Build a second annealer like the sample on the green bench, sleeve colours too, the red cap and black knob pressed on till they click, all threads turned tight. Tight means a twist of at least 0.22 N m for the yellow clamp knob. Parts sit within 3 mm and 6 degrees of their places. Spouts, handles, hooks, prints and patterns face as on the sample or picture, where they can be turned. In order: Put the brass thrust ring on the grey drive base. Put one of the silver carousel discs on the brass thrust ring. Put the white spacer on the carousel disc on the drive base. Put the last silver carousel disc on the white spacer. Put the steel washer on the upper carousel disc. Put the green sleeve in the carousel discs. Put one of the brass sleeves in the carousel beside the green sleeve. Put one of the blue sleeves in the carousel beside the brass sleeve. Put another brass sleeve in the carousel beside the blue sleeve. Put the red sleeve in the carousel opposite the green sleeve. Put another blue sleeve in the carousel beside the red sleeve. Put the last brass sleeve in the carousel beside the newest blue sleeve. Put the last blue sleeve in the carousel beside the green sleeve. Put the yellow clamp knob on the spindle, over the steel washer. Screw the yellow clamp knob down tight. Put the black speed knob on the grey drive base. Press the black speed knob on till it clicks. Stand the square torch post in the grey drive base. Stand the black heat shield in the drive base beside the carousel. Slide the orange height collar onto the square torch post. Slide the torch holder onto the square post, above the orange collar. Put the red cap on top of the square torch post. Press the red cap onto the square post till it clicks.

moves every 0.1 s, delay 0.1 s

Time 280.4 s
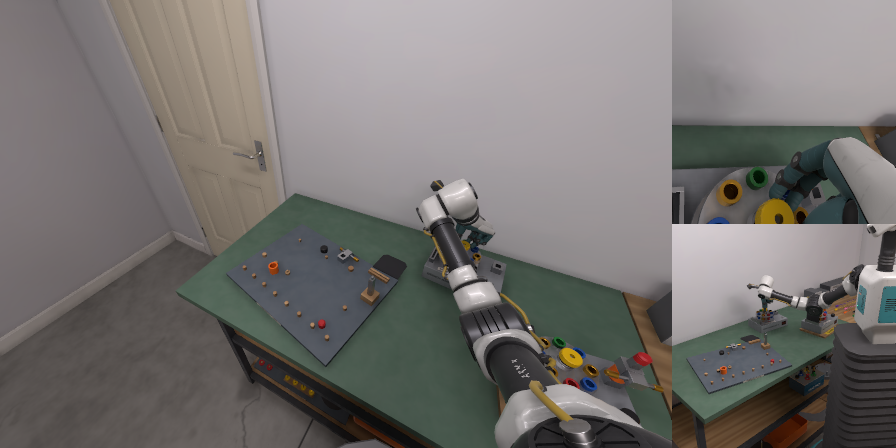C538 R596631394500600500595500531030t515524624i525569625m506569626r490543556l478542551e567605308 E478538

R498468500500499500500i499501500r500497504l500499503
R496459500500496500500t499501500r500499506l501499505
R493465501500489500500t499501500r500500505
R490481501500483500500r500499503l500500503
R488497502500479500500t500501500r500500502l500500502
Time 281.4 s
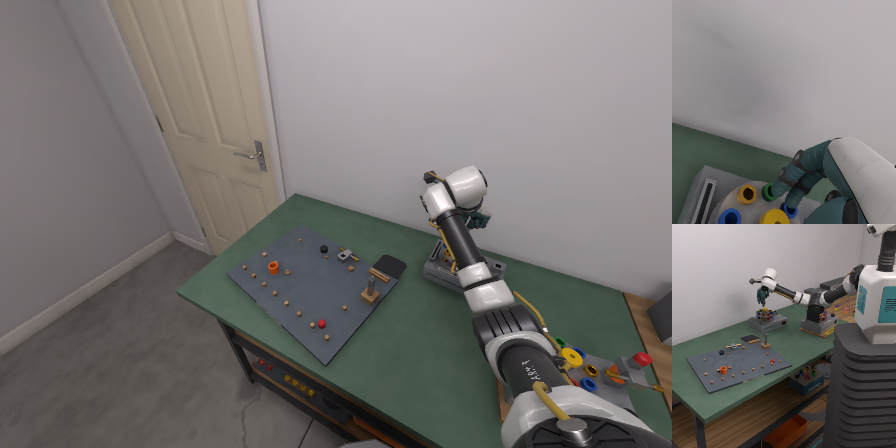C538 R590620396500600499578501562038t515520624i524573625m506573626r490540566l479539559e573604305 E478538

R486509503501479500500
R487509502500479500500
R487509503500479501500
R487510503500479501500
R487509503501479500500
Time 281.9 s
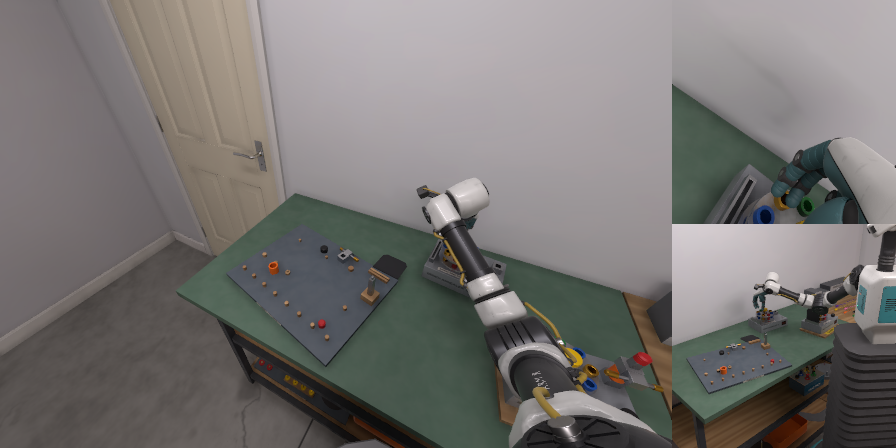C538 R584626398500600499549500587038t515520624i524573625m506573626r490540566l479539560e577606301 E478538

R487509502500478500500
R487509503500478500500
R487510503500479501500
R487510503501479500500
R487510503501479500500
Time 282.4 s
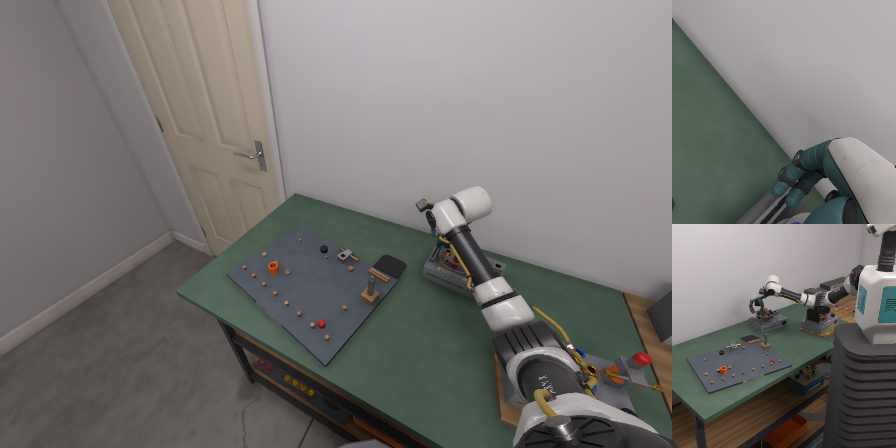C538 R578631400500600499516501599038t515520624i524573625m506573626r490540566l479539560e579606299 E478538

R487509503500479500500
R487510503500479501500
R486509503500479501500
R487509503500478500500
R486509503501478500500
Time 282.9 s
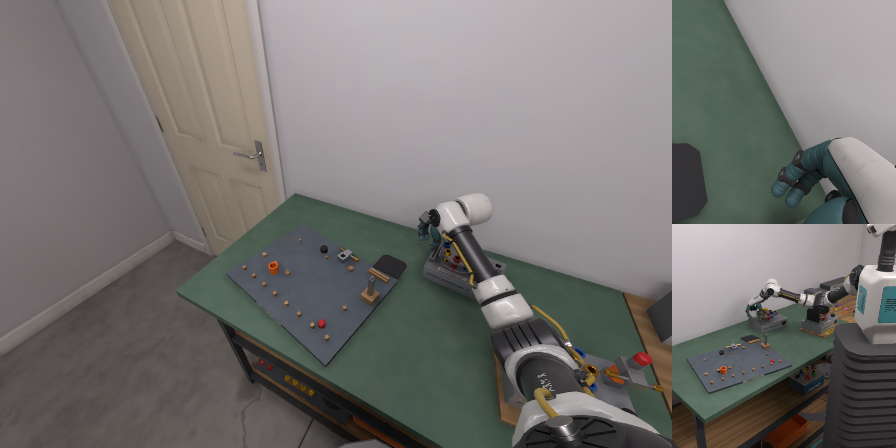C538 R572637402500600499485500599038t515520624i524573625m506573626r490540566l479539560e579605300 E478538

R487509503501479500500
R487510503500479500500
R487509503500479500500
R487509502500480500500
R489507502501482500500
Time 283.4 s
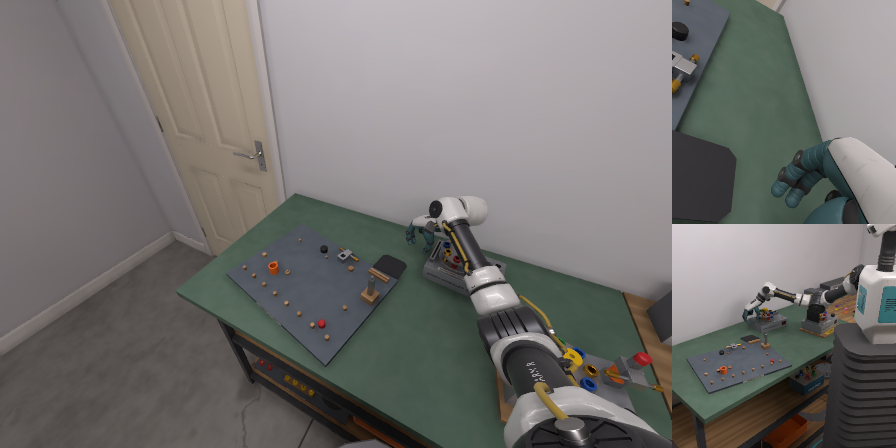C538 R566642404500600499449500586038t515520624i524573625m506573626r490540566l479539560e573603306 E478538

R491505501500486500500
R494502500500490500500
R497500499500495500500
hold
hold
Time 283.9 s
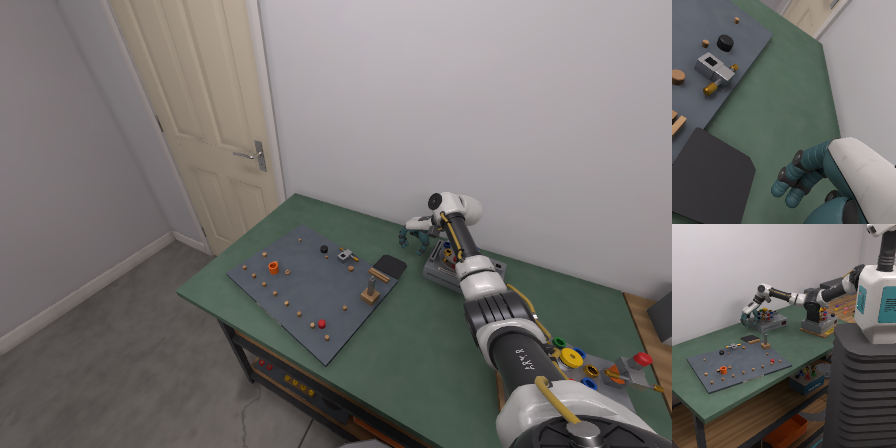C538 R562645405500600500432500573038t515520624i524573625m506573626r490540566l479539560e569600311 E478538

hold
hold
hold
R500498499
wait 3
B500500501
B500500509
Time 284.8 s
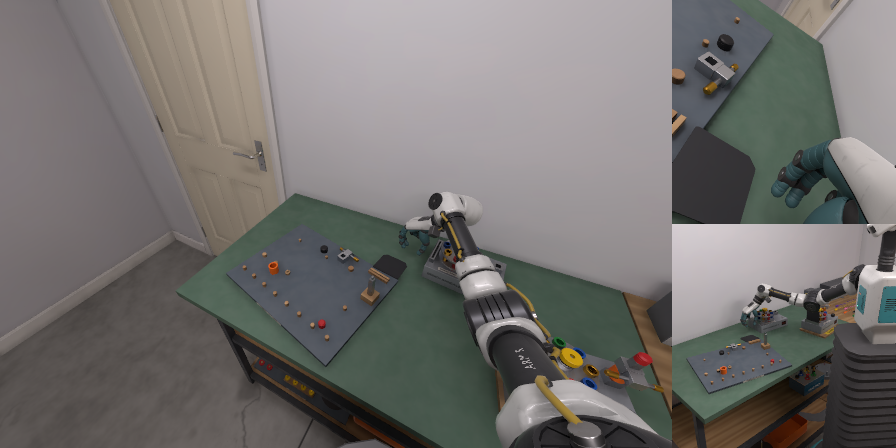C538 R563646406500600500432500573038t515520624i524573625m506573626r490540566l479539560e569600311 E478538

B500500523
B500500541
B500500556
B500500566
B500500572
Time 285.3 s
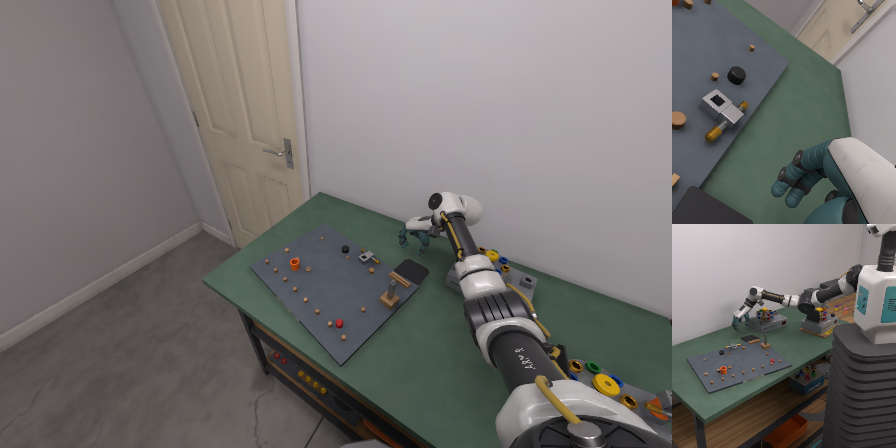C538 R562646406499600500432500573038t515520624i524573625m506573626r490540566l479539560e570600309 E478538

B500500571
B500500568
B500500559
B500500546
B500500529
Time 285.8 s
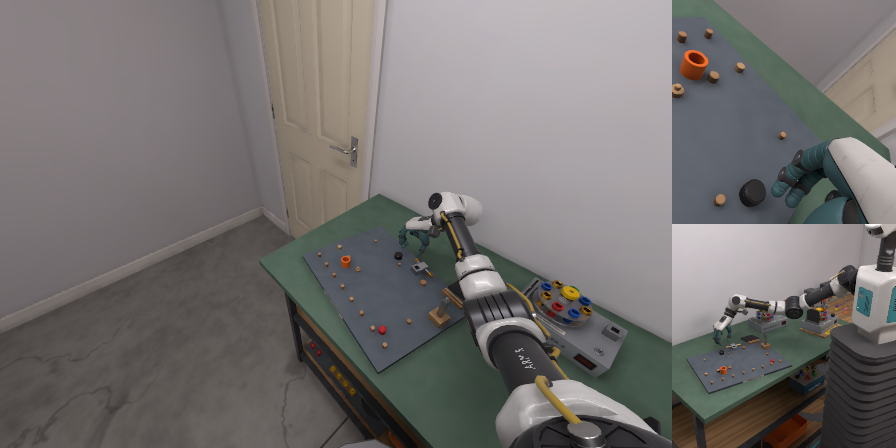C538 R563646406500600500432500573038t515521624i524573625m506573626r490540566l479539560e570600310 E478538

hold
hold
hold
hold
hold
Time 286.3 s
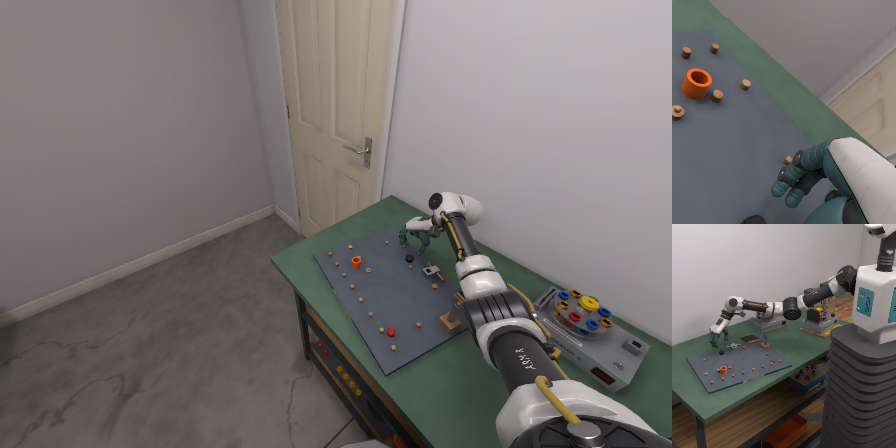C538 R563646406500600500432500573038t515521624i524573625m506573626r490540566l479539560e569600311 E478538

R499499499
R499503499
R499509499
R499517499
R499521499
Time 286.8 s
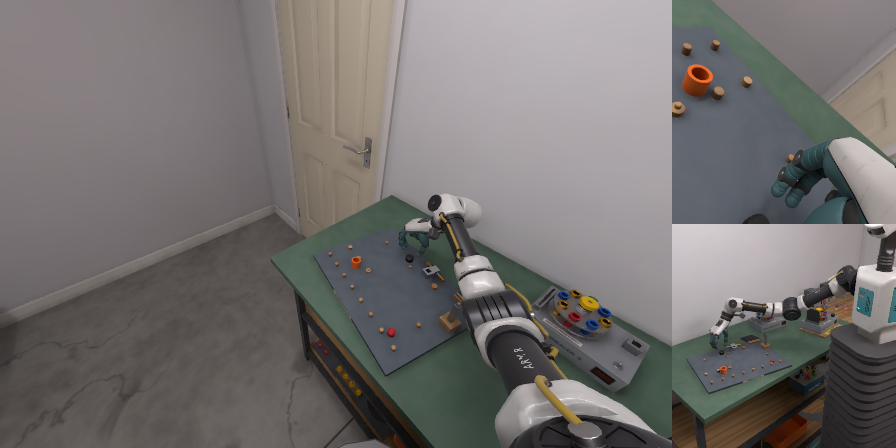C538 R563648406500600500432500573038t515521624i524573625m506573626r490540566l479539560e568600311 E478538

R500519499
R500514498
R499508498
hold
hold
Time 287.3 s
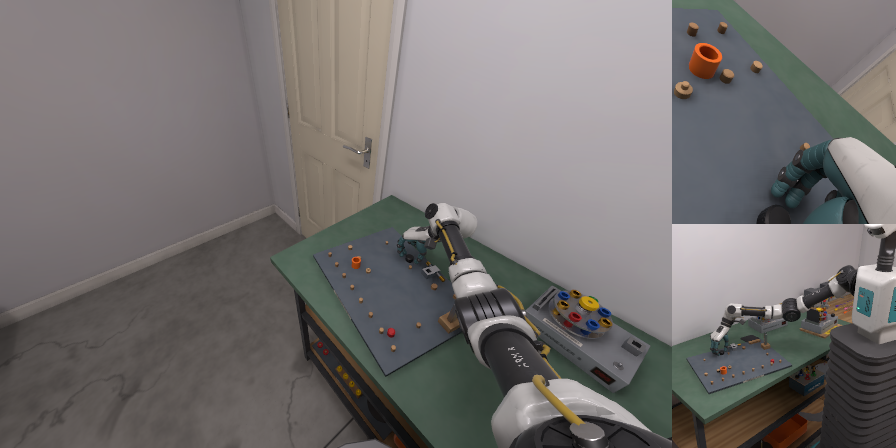C538 R562656406499600500432500573038t515521624i524573625m506573626r490540566l479539560e565600312 E478538

R500497498
hold
Rt500505500i499495500m500494500
hold
Rt500505500i500495500m500494499
Rt500504500i500495500m500494499
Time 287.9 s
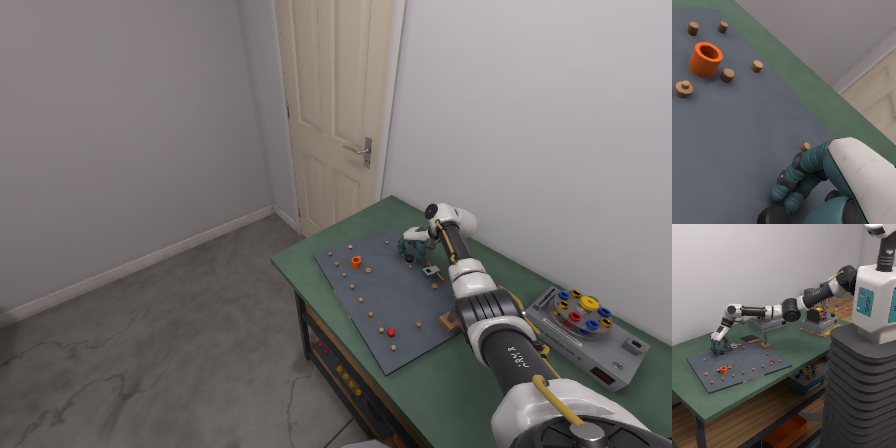C538 R563656406500600500432500573029t515525624i523569625m506568626r490540566l479539560e565600312 E478538

Rt500504500i500496500m500495500
Rt500504500i500495500m500496500
Rt499500500i500495500m501500500
Rt500502500i500499500m500499500
Rt501509498i499498499m500496499r500500499l500500499
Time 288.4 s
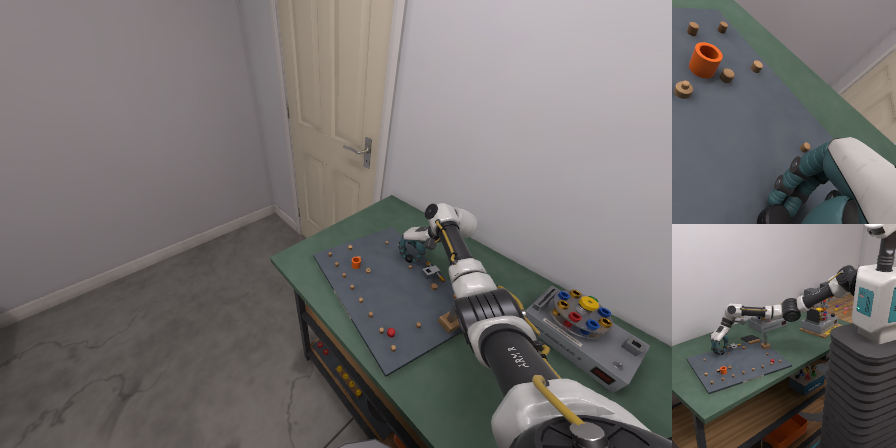C538 R563656406500600500432500573022t515527625i524563626m506563625r490540566l479539560e565600312 E478538

Rt502516495i499496498m500493497r500500497l500500497
Rt501513496m500494497l501500497
R499497499t501513496i499493498m500493497r500500497
R499494499t501512497r500500497l501501497
R499489498t501513497
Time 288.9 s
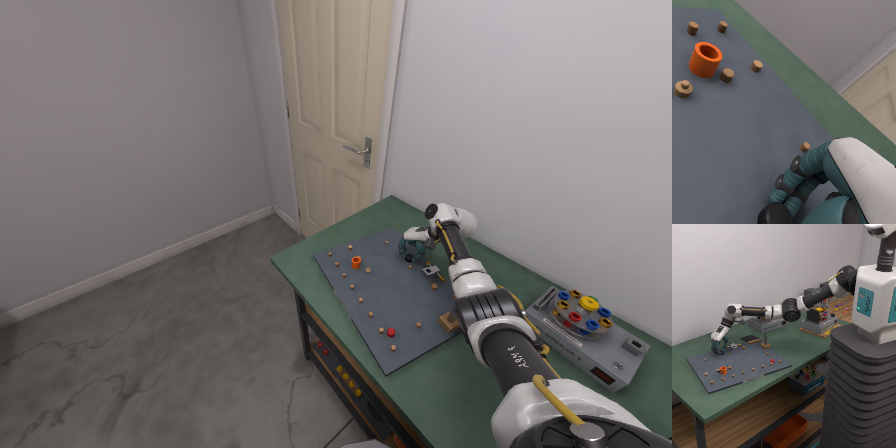C538 R563656406500600500432500573019t515530624i524564625m506562625r490540563l479539557e565600312 E478538

R499479497r500500497l500500498
R499467494t501514496i499493498r500500497l500500498
R498455490500501500500m499493497l500500498
R498448484500502500500i499492498r500501498l500501498
R496448480500503500500t501516495i499491498m499492497
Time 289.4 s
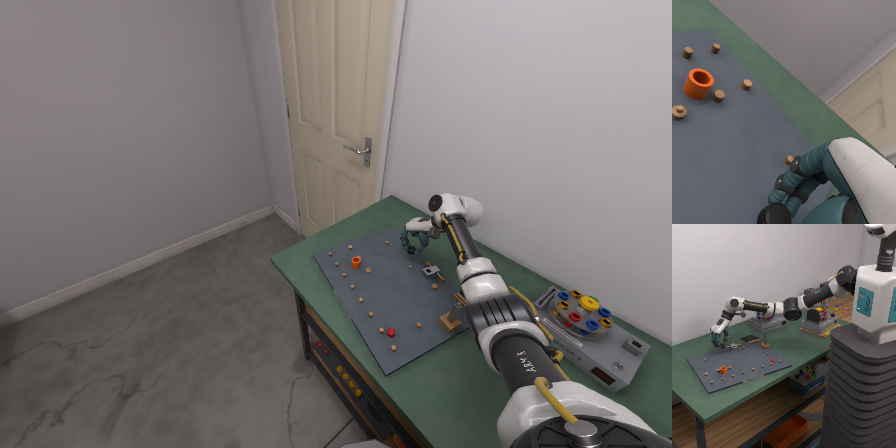C538 R562643404500600500432500574019t515529624i524564625m506562625r491540558l479540553e570601310 E478538

R496451479t501517495m500491497l500501499
R496461482499502500500r499501499l500501499
R497472488i498491497
R498484493499501501500r499501499
hold
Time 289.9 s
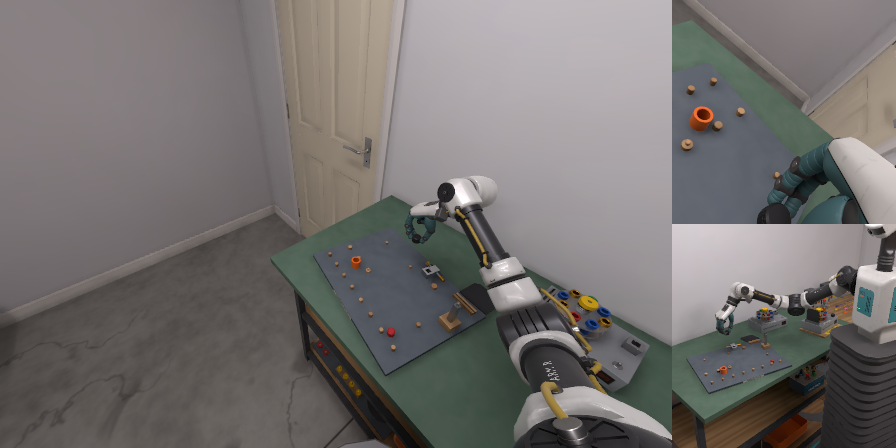C538 R561625397500600500435500576018t515529624i524563625m506562625r490541557l478541551e581599304 E478538

hold
R499498499r500502499
hold
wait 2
B500500497
B499499488
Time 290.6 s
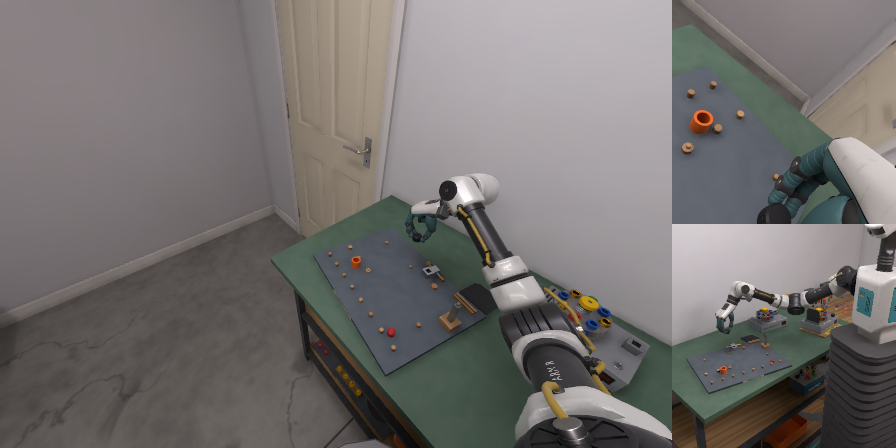C538 R561624397499600499435500576018t515529624i524563625m506561625r490543556l478542551e582599304 E478538

B497498475
B496497461
B495497450
B493496439
B492496430
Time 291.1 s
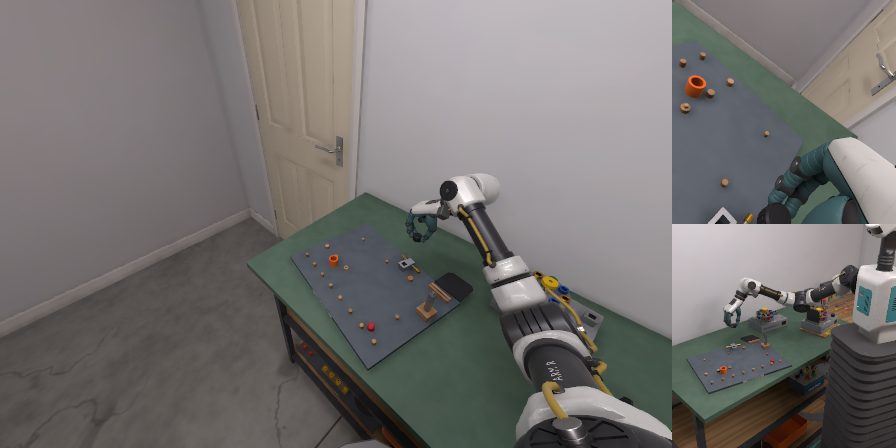C538 R561624396499600499435500576018t515529624i524563625m506561625r490543556l478542551e580599305 E478538

B492495423
B492495419
B491495419
B491495420
B492495425
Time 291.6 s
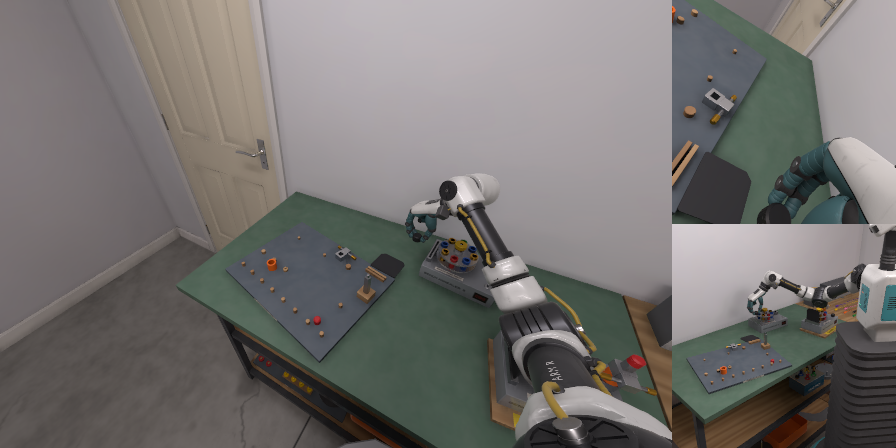C538 R561625397499600499435500576018t515529624i524563625m506561625r490543556l478542551e579599306 E478538

B493496431
B493496440
B494497449
B496498462
B498499475
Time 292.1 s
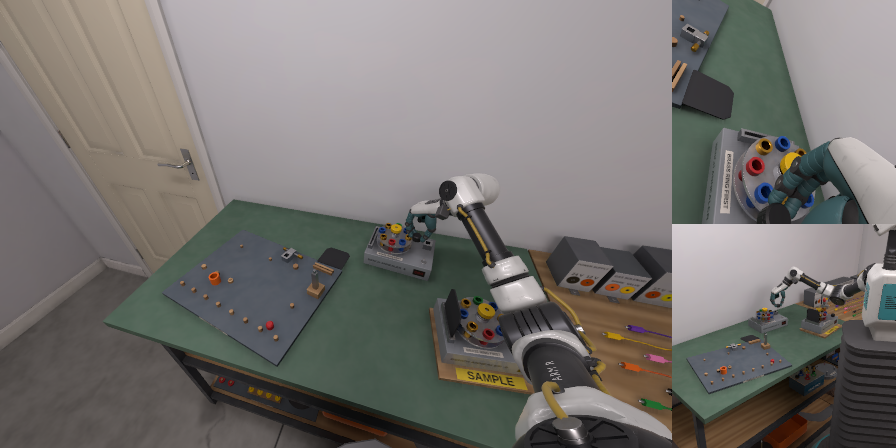C538 R561624397499600499435500576018t515529624i524563625m506561625r490543556l478542551e581599304 E478538

B499499488
hold
hold
hold
hold
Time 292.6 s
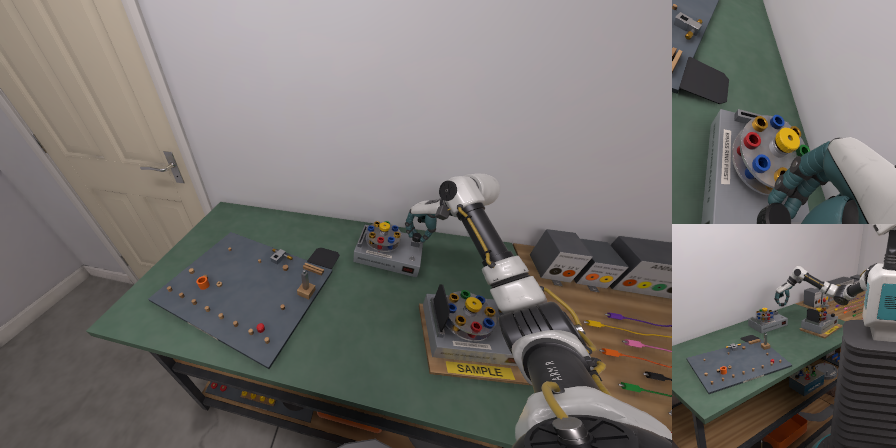C538 R561624397499600499435500576018t515529624i524563625m506561625r490543556l478542551e582599304 E478538

hold
R500503498
R500510499
R501522499
R501531499
R501535499
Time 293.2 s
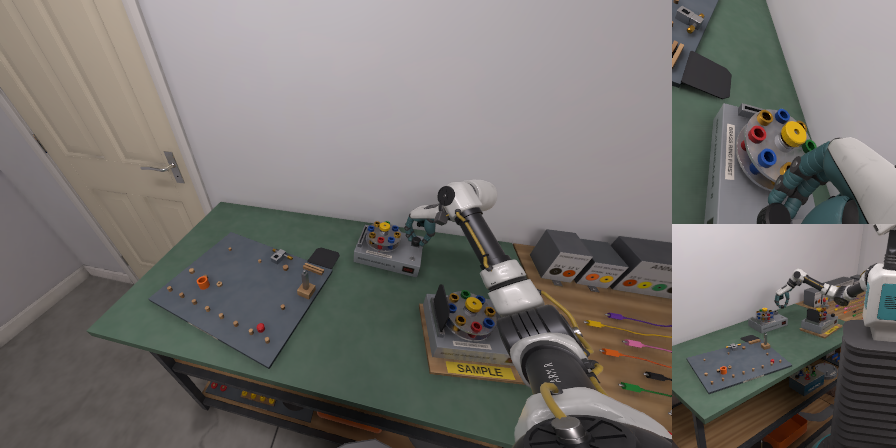C538 R561630397499600499435500576018t515529624i524563625m506561625r490543556l478542551e581600303 E478538

R501532499
R500523499
R500515498
R499508499
R499505498
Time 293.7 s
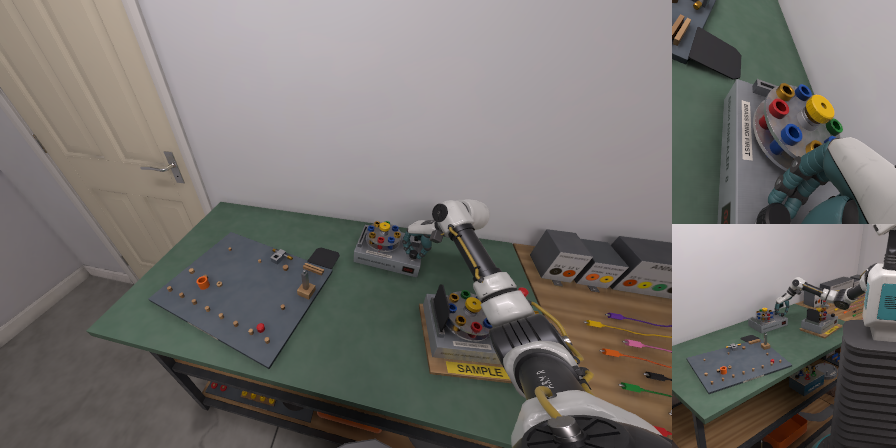C538 R562643397499600499435500576018t515529624i524563625m506561625r490543556l478542551e579604301 E478538

hold
R500500498
hold
Rt503517495i499490497m500492497
hold
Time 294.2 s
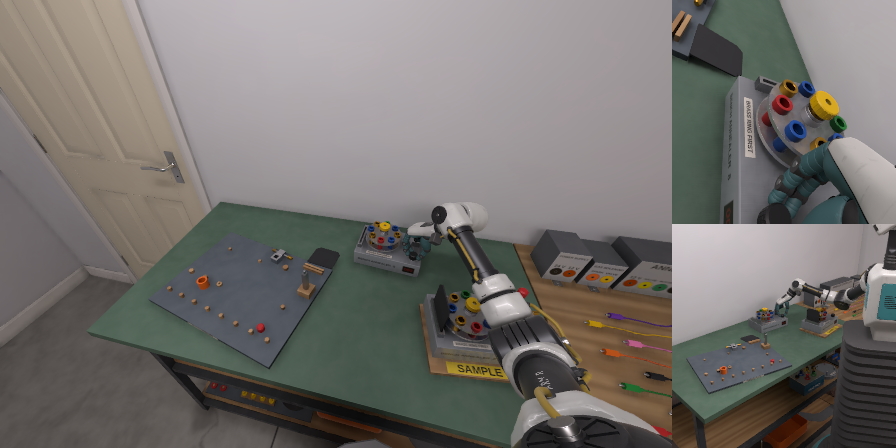C538 R562644397499600499435500576018t514530624i524563625m506561625r490543556l478542551e578605301 E478538

R499499498
R499500498
R499501498
hold
hold
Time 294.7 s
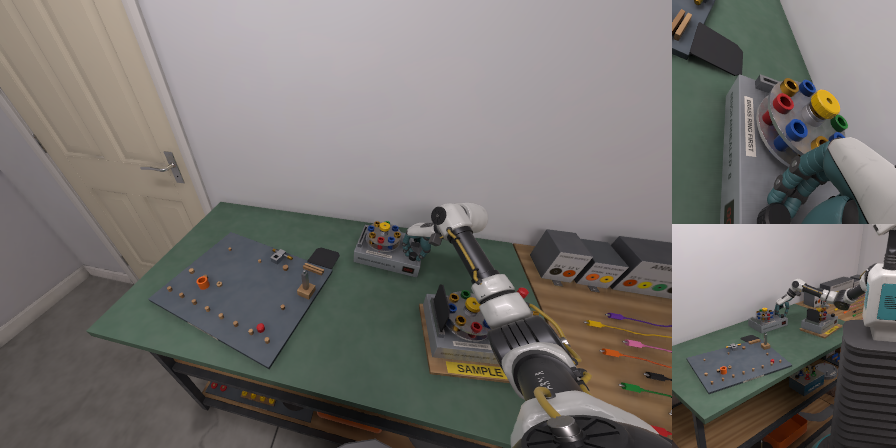C538 R562645397499600499435500576018t515530624i524563625m507562625r490543556l478542551e578605301 E478538

hold
Rt502509498i499495498m500496498
Rt500499500i500499500m500499500
R499499498501499499500t500498500i500502500m500502500
R499498498t500496500i500504500m500504500
R499493498500500500500t500490500i500511500m500512500r500499502l500499501
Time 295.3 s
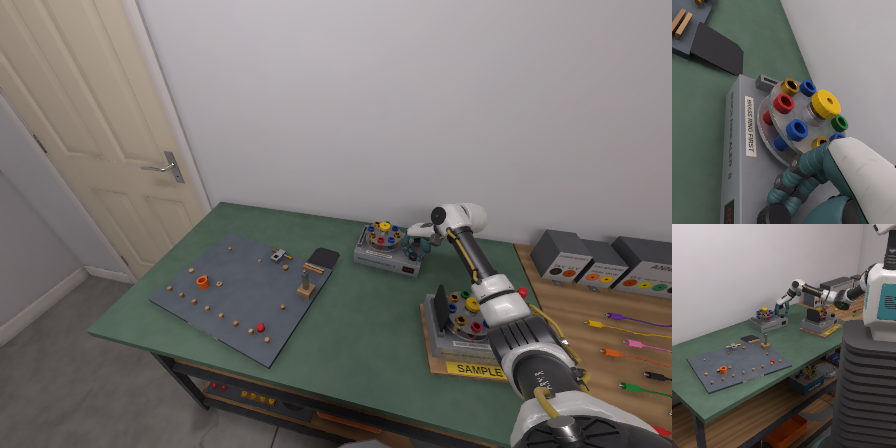C538 R562645397500600500434500576022t514527624i525565625m507563625r490543556l478542551e578605301 E478538

R500486497t501479500i499522500m500526499r500497503l501497503
R504481494501501499500t501476500i499525500m500527500r500499505l500498505
R507482488503501497500t500483500i499517500m500517500r500499503l500499503
R511488482504501496500r500501505l500500502
R513494478504500495500r500499505l501501503
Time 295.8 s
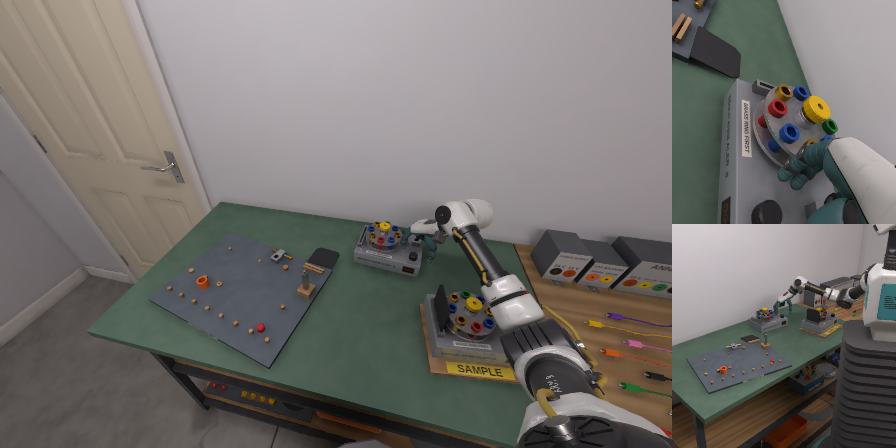C538 R564639394502600502435500576076t515502625i524592626m507593626r490541561l478539555e582604299 E478538

R513499480504500495500r500499505
R510499484503500496500r500500502l500500503
R505499490r500500501
hold
Rl501500501
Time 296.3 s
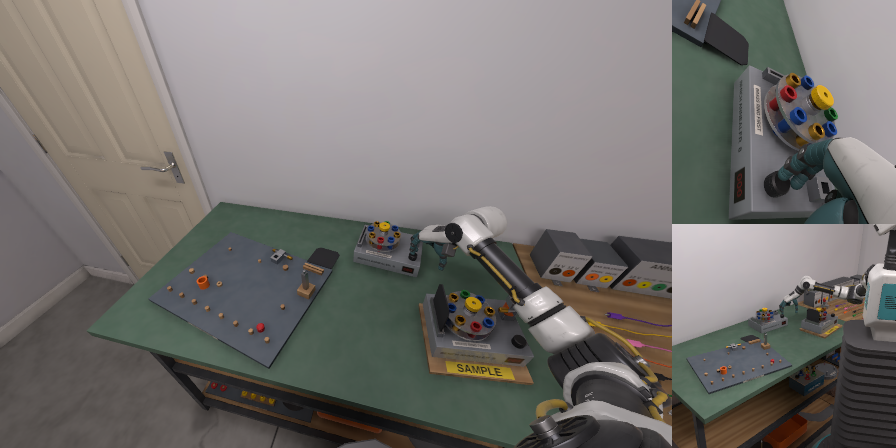C538 R568639388508599507436500576077t515501625i523593626m507593626r490540566l478539559e595599289 E478538

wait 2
R499498499
hold
R499501499
R499504500
R499507500
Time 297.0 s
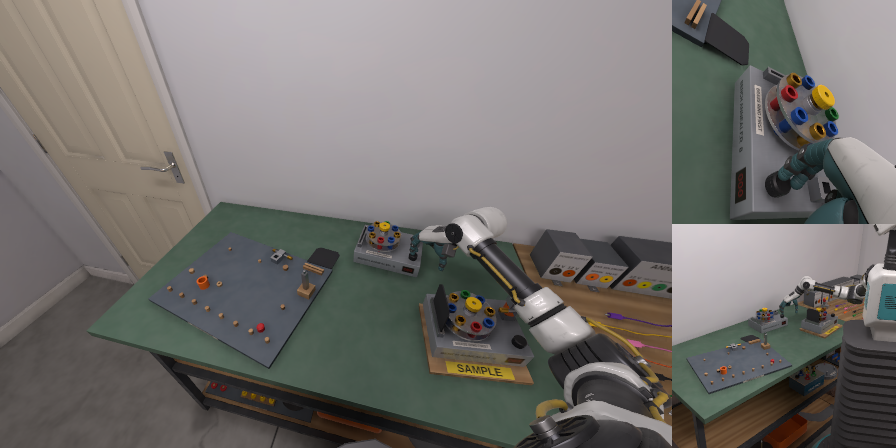C538 R568640388508599506436500576077t515501625i523593626m507593626r490540566l479539560e595599289 E478538

R499507499
R500507498
R501510497
R501513498
R501515498
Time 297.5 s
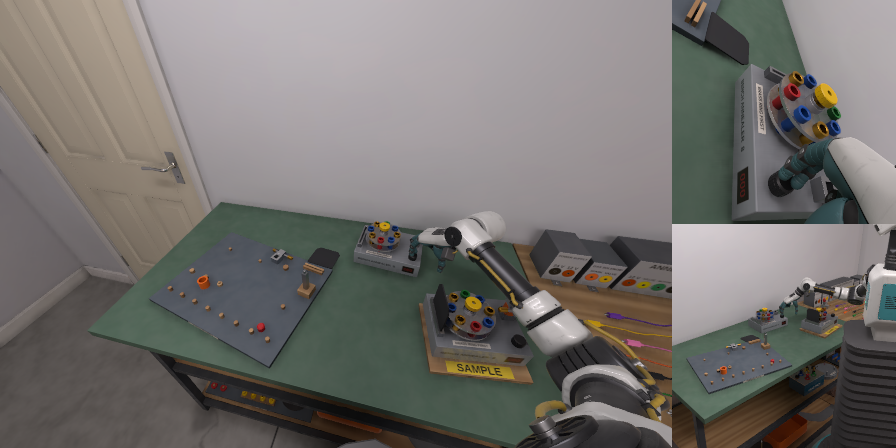C538 R568641389507599509435498576078t515501625i523593626m507593625r490540566l479539560e595600289 E478538

R501517498i501499500
R501518498497500498500
R501518498m500501500
Ri502499500
hold
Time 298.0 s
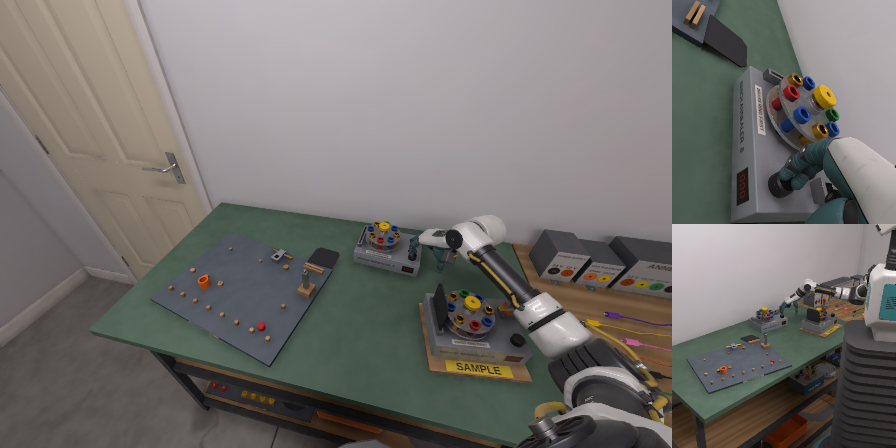C538 R569642390505599512435494576077t515501625i523593625m506592625r490540566l479539560e595601290 E478538

hold
Ri502499501m499502501
hold
R501517497
R501514497m499503502
R501509497i503499502
R501502498t500511500i501485501m500488501
R500493499i501488500
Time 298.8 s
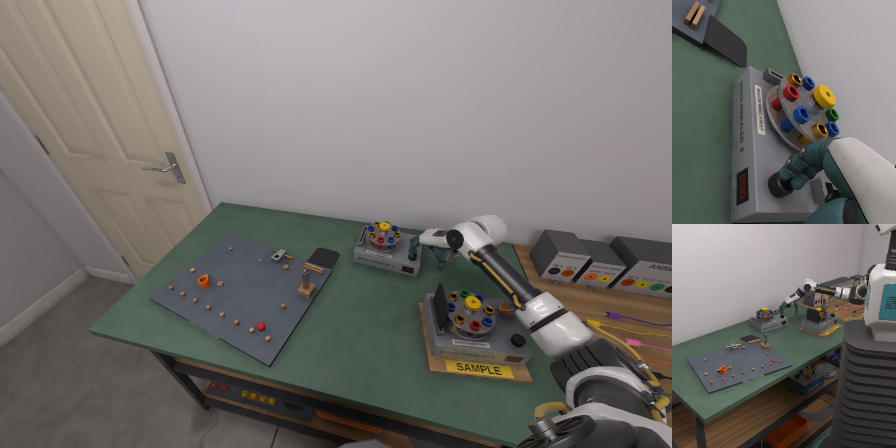C538 R569642389505599511435495576077t515501625i523593626m507592625r490540566l479539560e596600289 E478538

R497489504495500498500t500510500i500490500
R491489511495500501500t500509500i499489500m500493500
R484492518495500504500t500509500i500495500m500494500
R480496522494500505500t500503500i500495500m500494500
R482502519t500503500i500495500
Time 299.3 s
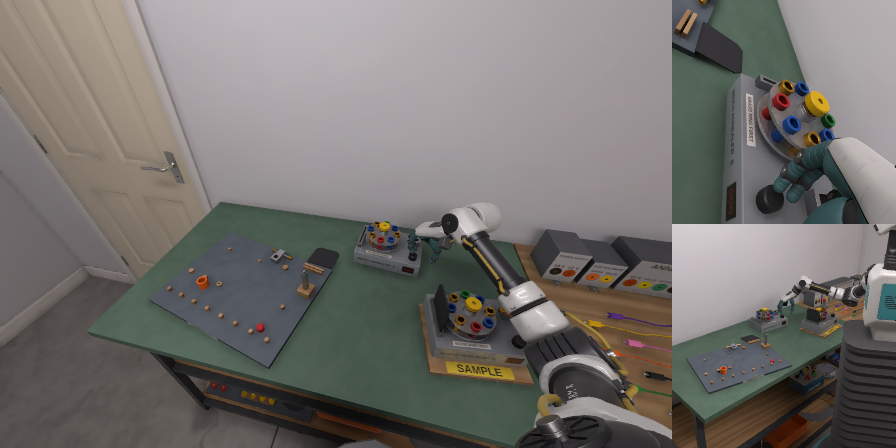C538 R566639392504600505435499576047t515516625i523578626m506578626r490540566l479539560e589602294 E478538

R488508512497500502500t501503499i500497499m500498499
R495513504t501513498i500493499m500494498r500500498l500500498
R500513500t500501500i500499500m500500499r499500500l500499500
R500509498m500501500r500500501
R500504498m500503501r500500501l500500501
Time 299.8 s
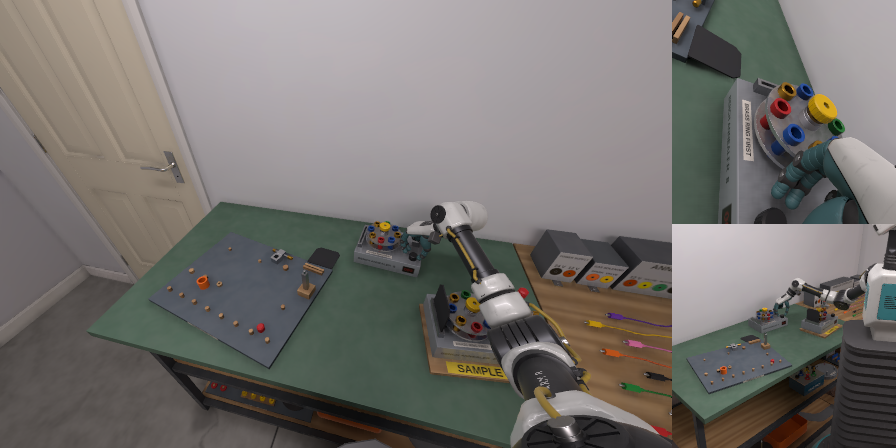C538 R561644397500600500435500576034t515524624i524572625m506572624r490540565l479539559e578605301 E478538

Ri500501500
hold
hold
Rt500506500i500495500m500495500
hold
Rt500506500i500495500m500495500
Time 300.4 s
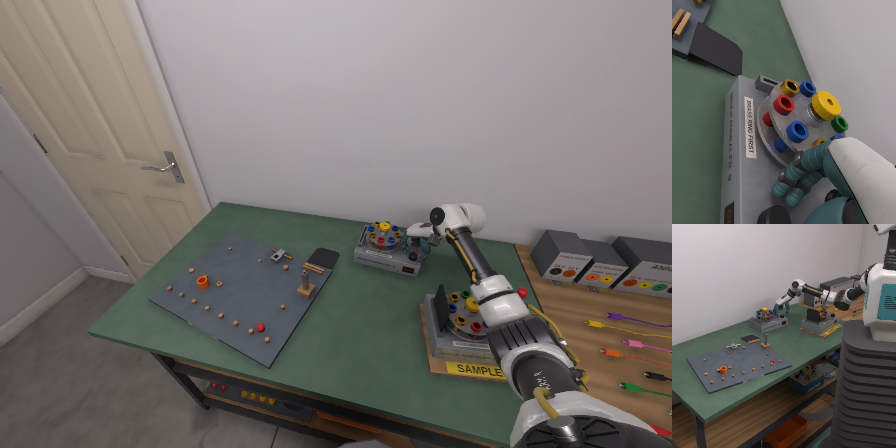C538 R561645397500600500435500576034t515523625i524571625m506571625r490540566l478539560e578605301 E478538

Rt500505500i500495500m500495500
Rt500505500i500495500m500495500
Rt500500499i500495500m500495500
Rt500499500i500495500m500495500
Ri500497500m500495500
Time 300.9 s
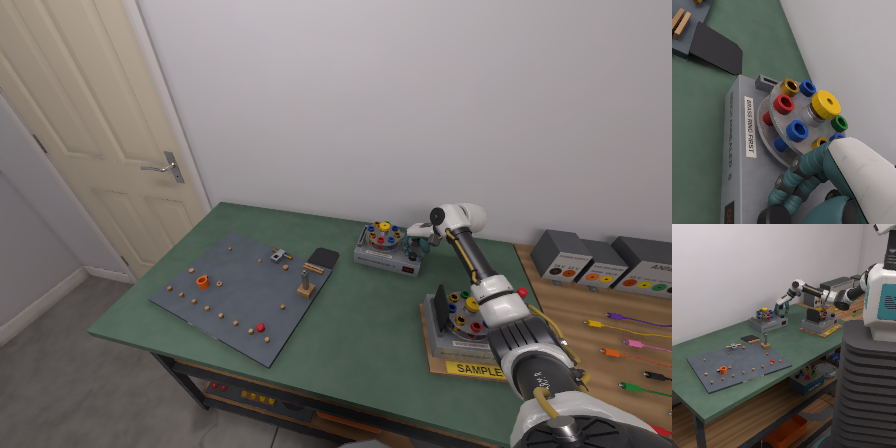C538 R561645397500600500435500576022t515527625i524564626m506564625r490540566l478539560e578605301 E478538

Rt501504499m500499499
Rt501512497i499497498m500498498r500500498l500500498
Rt502518495i499494497m500495497r500500497l501500497
Rt502518495i499492497m500493497r500500497
Rr500500497l501501497
R499496499r500500497
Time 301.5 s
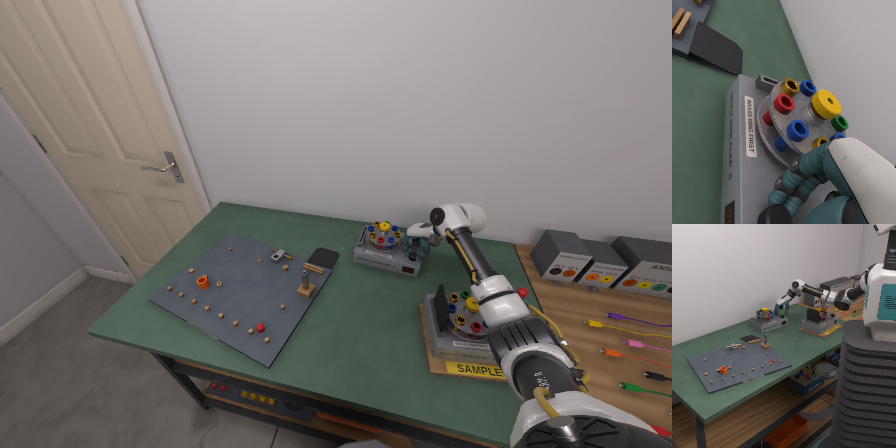C538 R561645397500600500435500576019t515529624i524563625m507562625r490540564l479539557e578605301 E478538

R499495499r500500497l501500498
R499494499r500500497l500500498
hold
Rr500501497l500500498
hold
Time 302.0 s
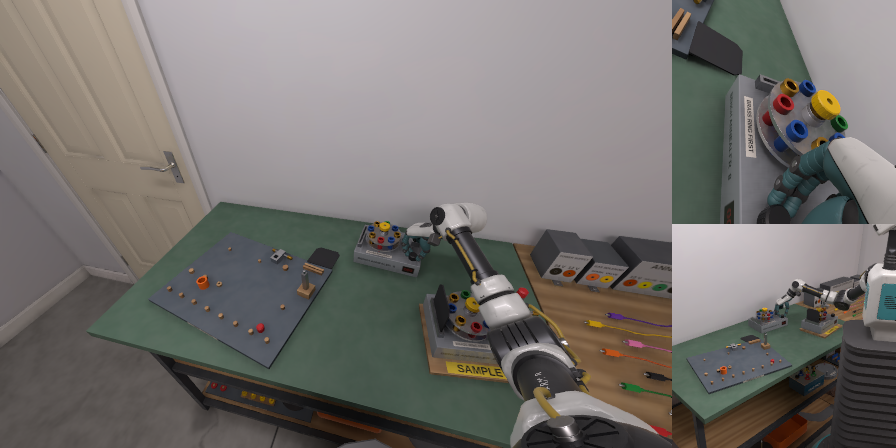C538 R561645397500600499435500576019t515529624i524562625m507562625r490540559l479540554e578605300 E478538

Rl500501498
hold
Rt501513496i499494498m499495498r500501499
Rt500504499i500498499m500498499r500501500l500499501
R499495498501499500500t500499500i500501500m500501500r500500501
R499495498t500497500i500503500m501503500r500499501
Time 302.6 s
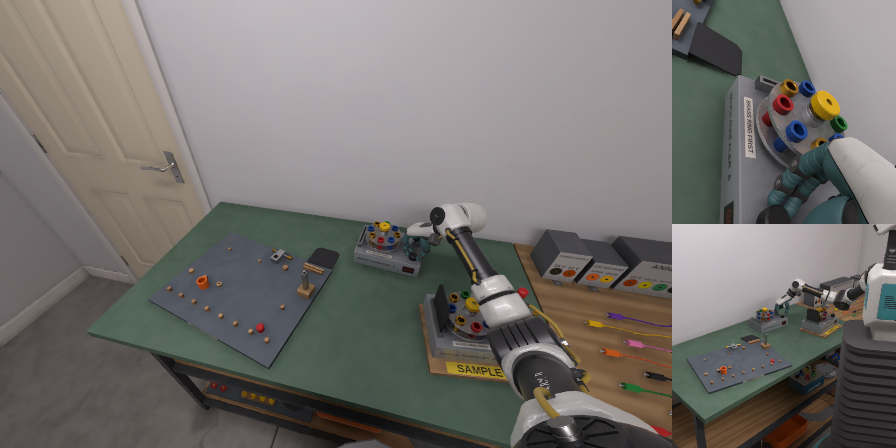C538 R561644397500600500435500576020t515527624i524563625m506562625r490541557l478540552e578605300 E478538

R499496498500499500500t500496500i500506500m500506500
R499494498t501495500i500507500m500508500r500499502l501500503
R499488499499501500500t500497500r500498503
R500477499t500499500r500500505
R500470499r500500504l500500502
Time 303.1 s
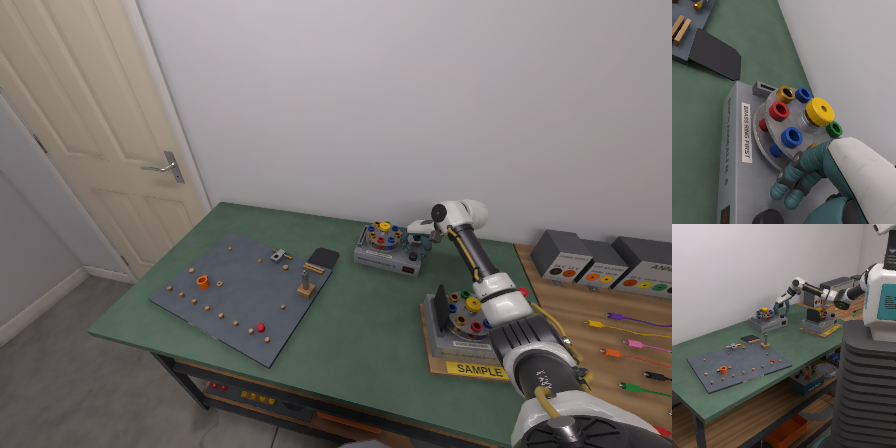C538 R561641397500600500435500576034t515522624i524570625m507571625r491539560l479540555e578604301 E478538

R500472498i499501500
R499479498r500500502l500500502
R499488498r500500502
Rl500500502
hold
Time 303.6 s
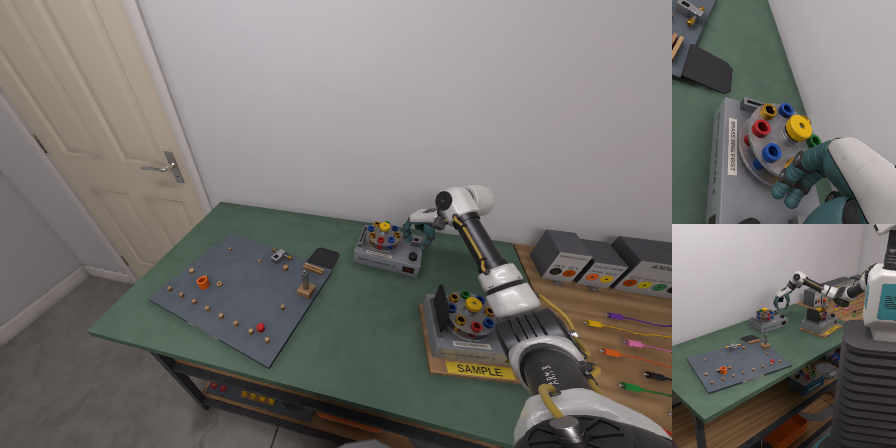C538 R561632397500600500435500576034t515522624i523571625m507571625r491540565l479540558e580601302 E478538

Rr499501501
Rl501500501
Rt500499500i500502501m500499500
Rt500492501i499510502m499492496
Rt500480502i496522502m498478479
Rt500471500i493528499m499473459
Rt500474497i494523496m501482460
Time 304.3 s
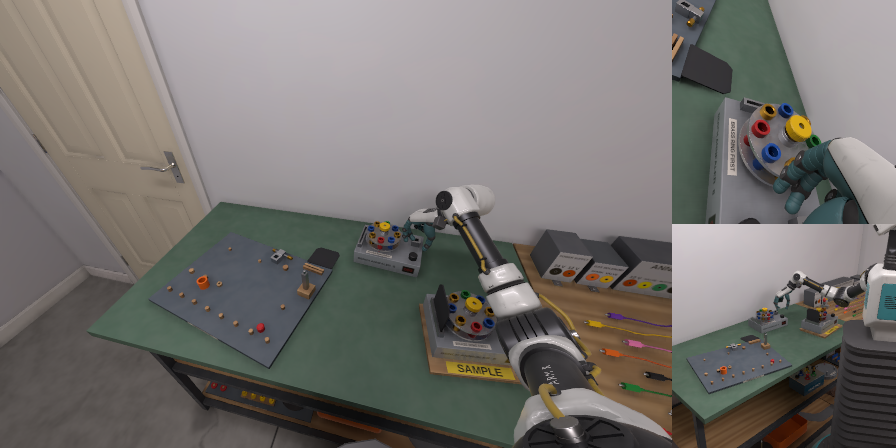C538 R561632397500600500435500576043t515514626i522583628m505560618r490540566l479540559e581601302 E478538

Ri495512497
Ri498505498m501500489
hold
Rm500501497
hold
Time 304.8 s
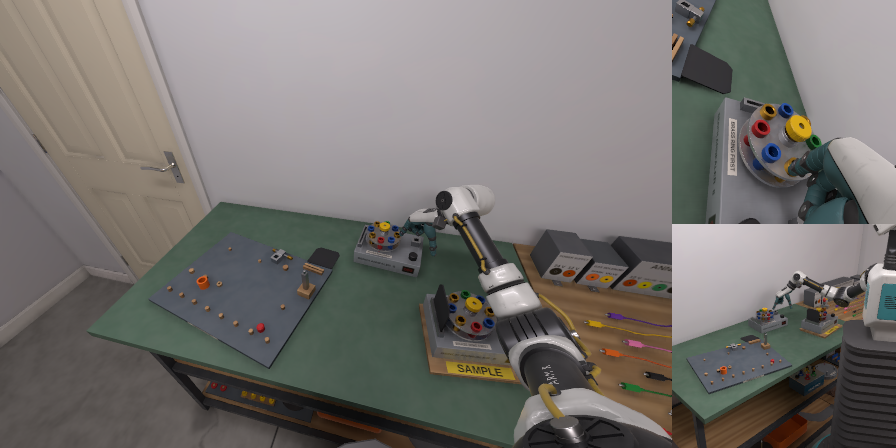C538 R561632397500600500435500576070t515488623i515603625m506543576r490540566l479540559e581601302 E478538

Ri500503499
hold
hold
R498493498
R495488497t500508501i500495501
R483486494501498500500t500517501i500488501
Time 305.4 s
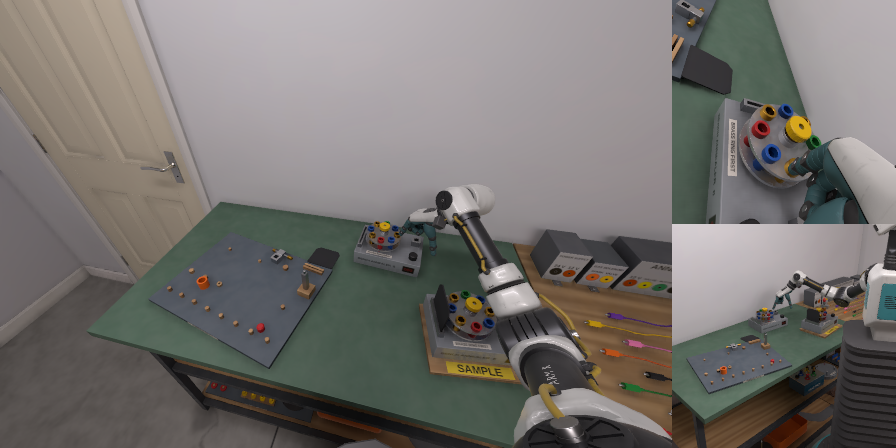C538 R561631397500600500435500576071t515488623i515604624m506544574r490540566l479540559e581601302 E478538

R468489489500495500500t500516501i500488501
R454494485500493500500t500514500i500492499
R446496483500492500500t500514500i500491499
R444497483500492500500t500514500i500489500
R444497482500492500500t500513500i500488500
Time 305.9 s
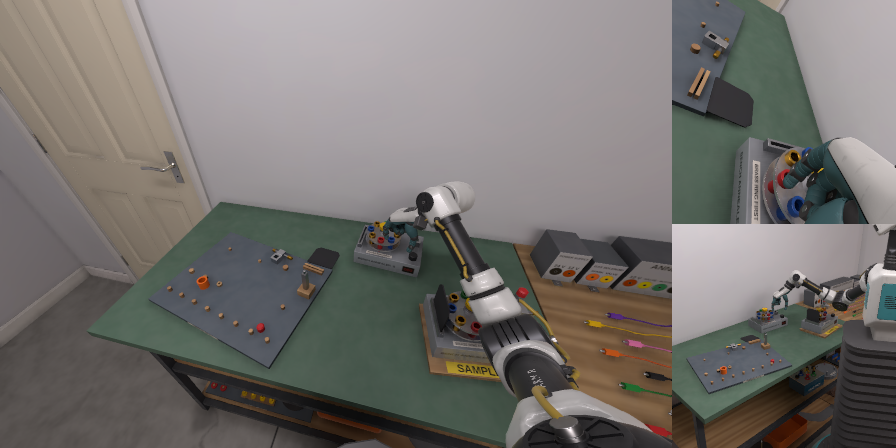C538 R543628392500600500429500570038t515512624i515586625m506544574r490540566l479540559e575606302 E478538

R444497482500492500500t500510500i500488500
R443497482500492500500t501508500i500488500
R443497483500492500500t500498500i500498500
R444497483500492500500t501505499i501493499m500500498r500500499l500500499
R443497482500492500500t500499500i500498500m500500499r501500500l500499500
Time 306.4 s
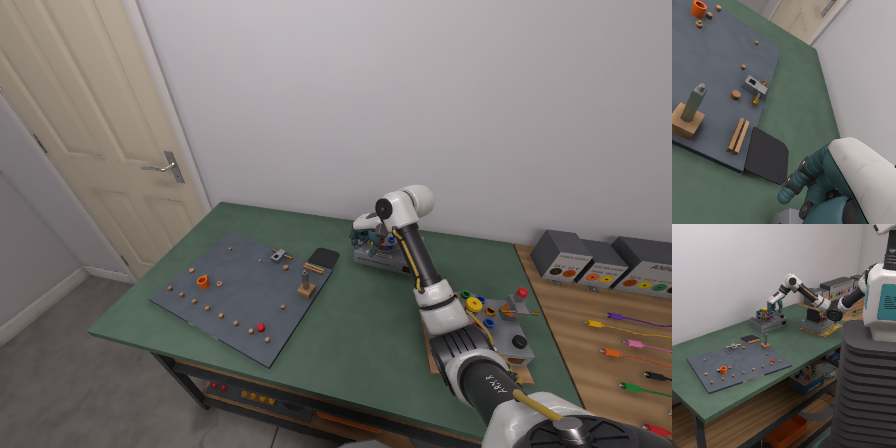C538 R517627384500600500420500560020t515523624i515572625m506544574r490540566l479540559e555614303 E478538

R444497482500492500500t500506499i500492499m500500499r500500499l500500499
R443498482500492500500t499501500i499498500m500500501r500500501l500500501
R444497482500492500500t500504499i500496499r499500500l501500500
R448497483500493500500t500500501i500501501l500500501
R453497485500494500500t500503500i500496500r500500499l500500499
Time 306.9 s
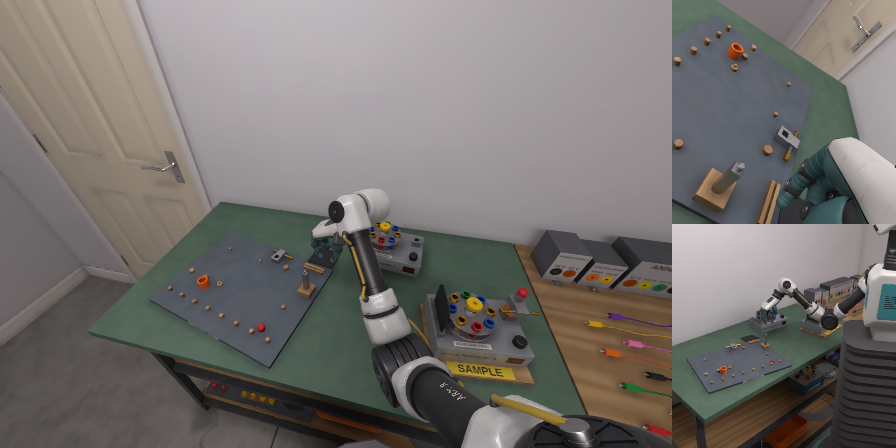C538 R491627377500600500413500550012t515528623i516565625m506543574r490540566l479539559e529618301 E478538

R464498488500495500500t500499501i499501501r501500500l500500501
R476498492
R489498496501498500500
R496498498
Rl500500499
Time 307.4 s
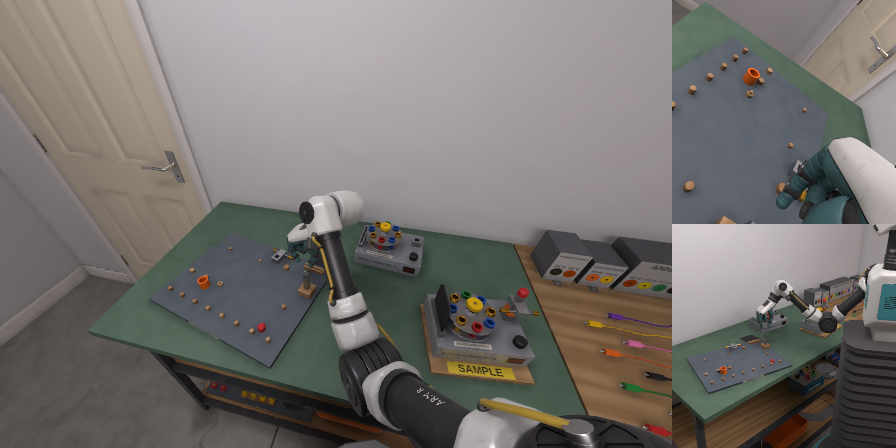C538 R479626373500600500410500544013t515527624i515566626m506544574r491540566l479539560e515616298 E478538

hold
hold
R499504499500502500500
R499510499500503500500
R500518499
R500522499500502500500
